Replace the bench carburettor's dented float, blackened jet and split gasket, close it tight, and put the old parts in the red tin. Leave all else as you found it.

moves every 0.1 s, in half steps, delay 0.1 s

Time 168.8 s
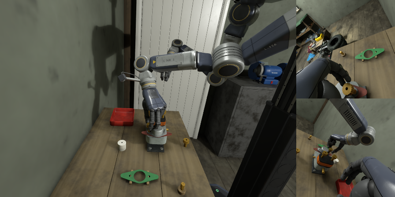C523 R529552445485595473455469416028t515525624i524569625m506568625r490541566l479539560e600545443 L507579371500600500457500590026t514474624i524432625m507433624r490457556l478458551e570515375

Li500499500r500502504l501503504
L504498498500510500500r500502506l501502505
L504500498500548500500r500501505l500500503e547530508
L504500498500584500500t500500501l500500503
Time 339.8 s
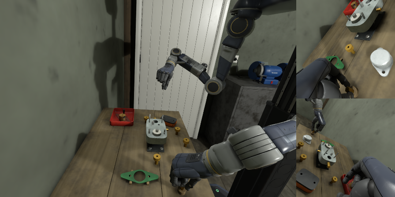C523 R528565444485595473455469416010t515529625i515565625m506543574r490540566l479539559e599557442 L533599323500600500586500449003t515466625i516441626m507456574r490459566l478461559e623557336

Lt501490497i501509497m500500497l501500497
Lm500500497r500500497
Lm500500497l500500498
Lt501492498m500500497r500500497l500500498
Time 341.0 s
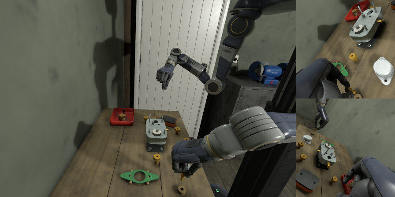C523 R528565444485595473455469416010t515529625i515565625m506543574r490540566l479539559e599557442 L532589328500600500584500446001t515465624i516442626m507455564r490458558l478459553e622557335

L480462596500518500500
L478460602500518500500
L480458604500520500500
L480458602500520500500
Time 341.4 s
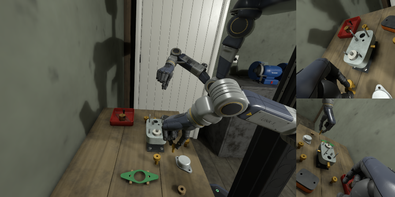C523 R528565444485595473455469416010t515529625i515565625m506543574r490540566l479539559e599557442 L527580349500600500576500435001t515465624i516442626m507455564r490458558l478459553e617558331

L480460602502520500500
L480460602502520500500
L480460600502518500500e417488487
L482464594500518502500
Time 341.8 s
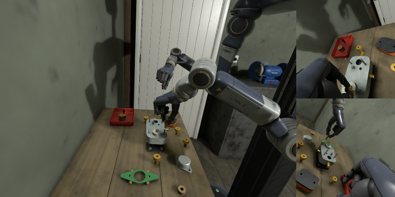C523 R528565444485595473455469416010t515529625i515565625m506543574r490540566l479539559e599557442 L522571372501600500565499424001t515465624i516442626m507455564r490458558l478459553e602558327

L486482573500514502500
L492504555502510500500
L496532530502506500500
L499554512
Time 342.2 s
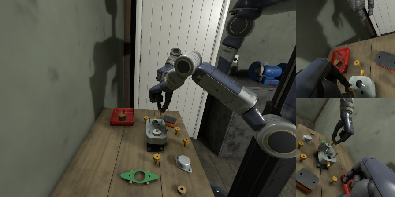C523 R528565445485595473455469416010t515529625i515565625m506543574r490540566l479539559e599557442 L519570387500600499558499418001t515465624i516442626m507455564r490458558l478459553e588555327

L502552500
L502536496
L502516498
hold
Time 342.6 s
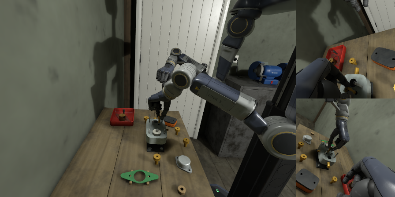C523 R528565445485595473455469416010t515529625i515565625m506543574r490540566l479539559e599557442 L518580387500600500557500418001t515465624i516442626m507455564r490458558l478459553e592556327

L502500498
hold
hold
L502504500500500502500
L504510500502500504500
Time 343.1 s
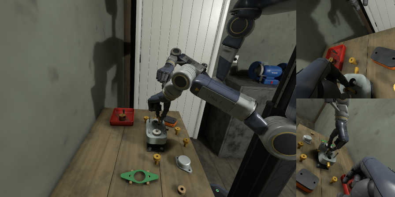C523 R528565445485595473455469416010t515529625i515565625m506543574r490540566l479539559e599557442 L518580387500600500557500418001t515465624i516442626m507455564r490458558l478459553e593556327

L504512500502500504500
L502510498
L502506500500500502500
hold
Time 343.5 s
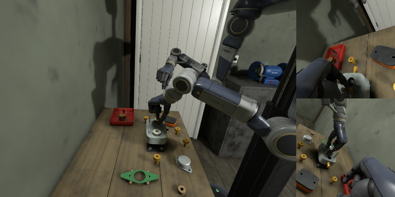C523 R528565445485595473455469416010t515529625i515565625m506543574r490540566l479539559e599557442 L518583387498600501557502418001t515465624i516442626m507455564r490458558l478459553e595556327

hold
hold
L502506498
L502514498
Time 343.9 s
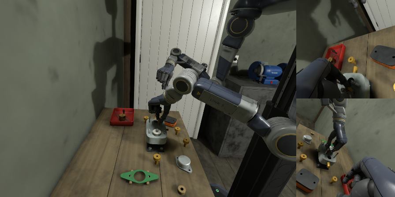C523 R528565445485595473455469416010t515529625i515565625m506543574r490540566l479539559e599557442 L518583388498600501557502418001t515465624i516442626m507455564r490458558l478459553e596556327

L502516498
L502514498t500494498i501506498
Lt500498500i500502500
Lt500501500i500499500
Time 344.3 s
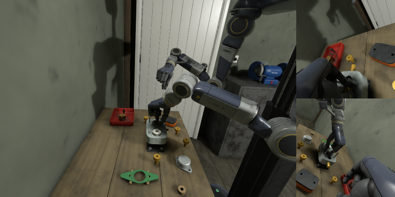C523 R528565445485595473455469416010t515529625i515565625m506543574r490540566l479539559e599557442 L519586387498600501557502418002t515465624i516442626m507455564r490458558l478459553e597557327

L502498500t500502500i500498500
Lt500503500i500497500
Lt500504500i499496500
Lt500504500i499495500m500500502r500500502l500502502
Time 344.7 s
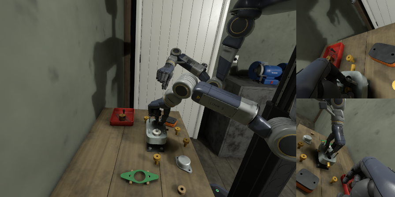C523 R528565445485595473455469416010t515529625i515565625m506543574r490540566l479539559e599557442 L518586388498600501557502418006t515468624i516440626m507455564r490458558l478459553e597557327

Lm500503505l500501504
Lm500501504r500502506
Lr500501505l500500503
Lm499500502r500501505
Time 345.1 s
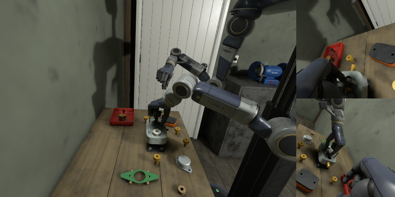C523 R528565445485595473455469416010t515529625i515565625m506543574r490540566l479539559e599557442 L518586388498600501557502418010t515471624i515435626m507457568r490459562l478460556e597557327

Lm499500502r500500502l500500502
Lr500500502
Lm500500502l501500501
Lm500500502
L502496500m500500502l501501501
L502476500m500500502
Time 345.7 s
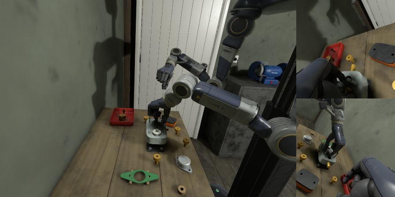C523 R528565445485595473455469416010t515529625i515565625m506543574r490540566l479539559e599557442 L518586388498600501557502418010t515471624i515435626m506457571r490460566l479460559e597557327

L502456498m500500502
L502454498m500500502
L502460500
L502476500
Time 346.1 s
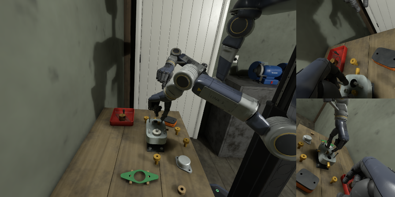C523 R528565445485595473455469416010t515529625i515565625m506543574r490540566l479539559e599557442 L518578388497600501557502418010t515471624i515435626m506457574r490460566l479461559e594556327

L502492498
hold
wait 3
Lt500504501i500494501m500500504
Lt500517502i501481502m499494523
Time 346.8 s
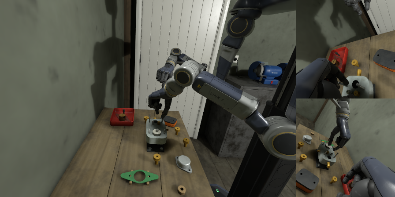C523 R528565445485595473455469416010t515529625i515565625m506543574r490540566l479539559e599557442 L518576388498600501557502418010t515471624i515435626m506457574r490460566l479461559e593556327

Lt500531501i504469501m498471544
Lt500535498i507468498m498449545
Lt500526496i506478496m500448527
Li505489497m503462508
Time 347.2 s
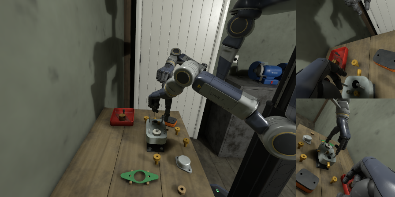C523 R528565445485595473455469416010t515529625i515565625m506543574r490540566l479539559e599557442 L518576388498600501557502418065t515499626i518405627m503433618r490460566l479461559e593556327

Lm502481500
hold
hold
hold
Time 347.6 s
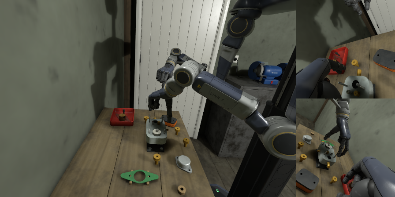C523 R528565445485595473455469416010t515529625i515565625m506543574r490540566l479539559e599557442 L518576388498600501557502418096t515512623i523394624m506394625r490460566l479461559e593556327

hold
L499486490500504500500t500488502i500507501m500507500
L496478478500508500500t500482502i500512501m500512500
L486488455500514500500i500512501m500512500
L478506432500522500500t500488500m500512500
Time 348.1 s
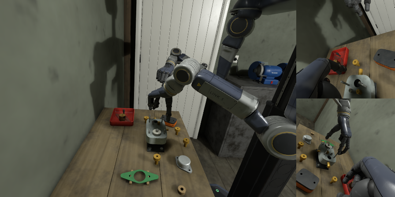C523 R528565445485595473455469416010t515529625i515565625m506543574r490540566l479539559e599557442 L518574385498600501555502416087t515503624i523401626m506400625r490460566l479461559e591555327

L471518410500528498500t500496500i501508499m500512500
L465522396500532498500t500497500i501500500m500501500
L465522392500534498500t500492500i500503500m500502500r500500498l500500499
L465522392498536500500t500498500i500504500m500503500r500501500l500500501
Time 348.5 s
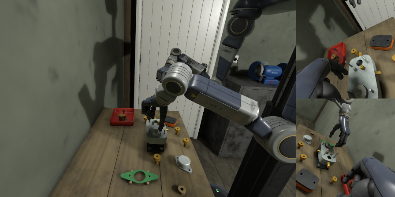C523 R528565445485595473455469416010t515529625i515565625m506543574r490540566l479539559e599557442 L511577367499600501537501407066t515493625i524411626m506413625r490460566l479461559e588554323

L465522392498536500500i500503500r500500501
L465522394498534498500i500503500r500500501l500500501
L470526408498530498500t500498500i500499500
L476536428500524500500t500493500i500502500m500502500r500500497l500500497
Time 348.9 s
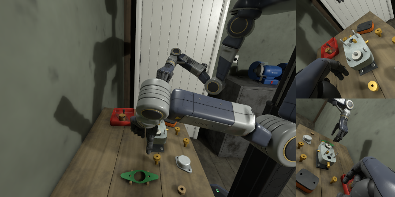C523 R528565444485595473455469416010t515529625i515565625m506543574r490540566l479539559e599557442 L504582344500600500512500401061t515490625i524413626m506416625r490460566l479461560e577548315

L486554457500514502500t500500499i500499500m500501500r500500499l500500499
L497566482498506502500t500503500i500502500m500499500r500500501
L502556496m500499500r500500502
L502538500r500500501l501500501
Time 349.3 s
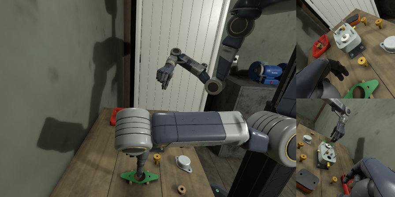C523 R528565444485595473455469416010t515529625i515565625m506543574r490540566l479539559e599557442 L500594333500600501500501400058t515488624i524414626m506417625r490460565l478461559e572544312

L502518502
hold
L502498500
hold
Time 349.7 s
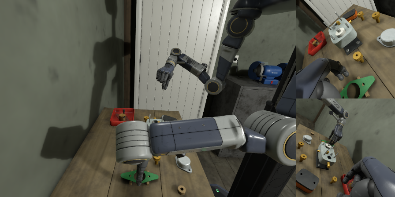C523 R528565444485595473455469416010t515529625i515565625m506543574r490540566l479539559e599557442 L500599333500600500500500400060t515491625i524415626m506416625r490460566l479461560e572544312

L502500500
L502510500
L504520498
L504524498
L502520500
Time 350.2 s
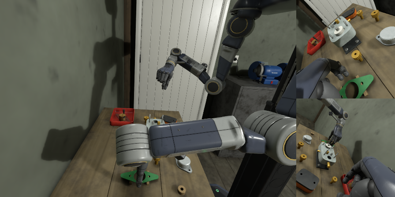C523 R528565444485595473455469416010t515529625i515565625m506543574r490540566l479539559e599557442 L500601333500600500500500400060t515491625i524415626m506416625r490460566l479461560e571544312

L502510502
L502502500
hold
Lt500497500i500503500m500504500
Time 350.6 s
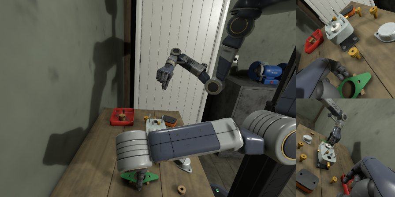C523 R528565444485595473455469416010t515529625i515565625m506543574r490540566l479539559e599557442 L500604333500600500500500400060t515491625i524415626m506416625r490460566l479461560e571544313

Lt500490500i500511500m500510500
Lt500496500i500501500m500502500r500500499l500500499
Li500501500m500502500r499500500l499500500
Lt500496500i500504500m500504500
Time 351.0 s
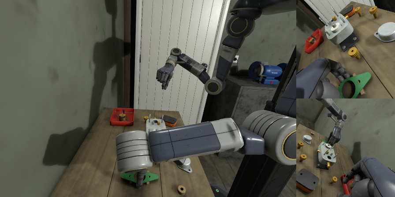C523 R528565444485595473455469416010t515529625i515565625m506543574r490540566l479539559e599557442 L500604333500600500500500400049t515485625i524421626m506421625r490460566l479461559e571544313

Lt500496500i500506500m500505500r500500501l500500501
Lt500496500
Lt500497499i500501499r501500499l501500500
Lt501494499i499502499m500503499r500500497l501500497
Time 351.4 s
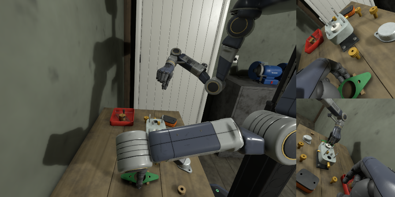C523 R528565444485595473455469416010t515529625i515565625m506543574r490540566l479539559e599557442 L500604333500600500500500400045t515484625i524424626m506424626r490460567l478461560e571544313

hold
Lt500493499i499504500r500500497
Li500504500r500500497l500500497
hold
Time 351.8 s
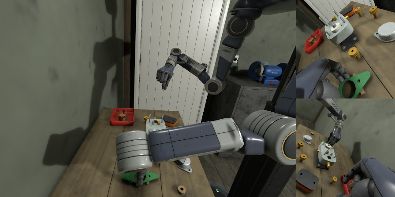C523 R528565444485595473455469416010t515529625i515565625m506543574r490540566l479539559e599557442 L500604333500600500500500400044t515483624i523424625m506425625r490460563l479461557e571544313

L502494500
L502476500m500503499r500499498l500499499
L502452502
L507432513
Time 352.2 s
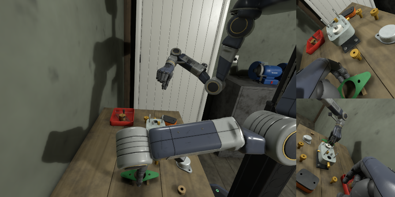C523 R528565444485595473455469416010t515529625i515565625m506543574r490540566l479539559e599557442 L500601333500600500500500400044t515483624i524424626m506425625r490460560l479460554e572544312

L514424529
L527434558r500499499l500499499
L537448585
L544456599e522518522
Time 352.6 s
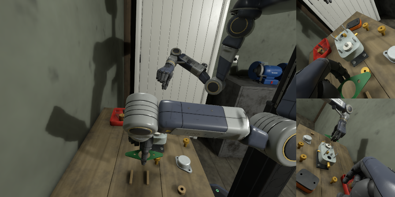C523 R528565444485595473455469416010t515529625i515565625m506543574r490540566l479539559e599557442 L504586342499600500500500400044t515483624i524424626m506425625r490459559l478459554e574546314

L544458603
L542462595
L535470581
L525488558
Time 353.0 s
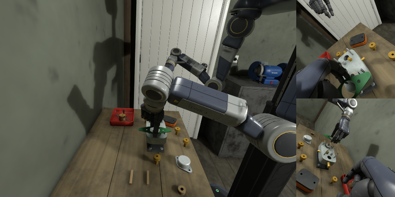C523 R528565445485595473455469416010t515529625i515565625m506543574r490540566l479539559e599557442 L512577364499600499500499400044t515483624i524424626m506425625r490458559l478459553e579550319

L517508535
L509524515
L504530502
L502520498
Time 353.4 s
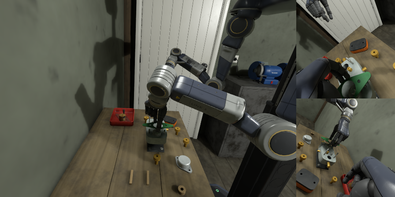C523 R528565445485595473455469416010t515529625i515565625m506543574r490540566l479539559e599557442 L515580371500600500500500400044t515483624i524424626m506425625r490458559l478459553e580551322

hold
hold
hold
L500504500500504500500
L500510500502508500500
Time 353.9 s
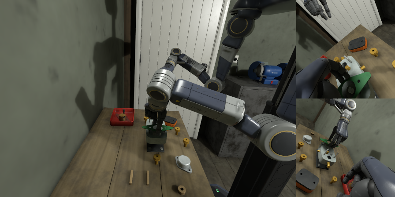C523 R528565445485595473455469416010t515529625i515565625m506543574r490540566l479539559e599557442 L515582371500600500499500400044t515483624i524424626m506425625r490458559l478459553e581552322

L500514500
L500514498500502500500
L502508500
hold
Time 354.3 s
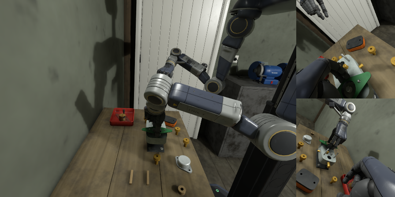C523 R528565444485595473455469416010t515529625i515565625m506543574r490540566l479539559e599557442 L515585371500600500496500400044t515483624i524424626m506425625r490458559l478459553e581551322

hold
hold
L502506498
L502512498t500496500i500502500m500502500
Lt500499500i500501500m500501500
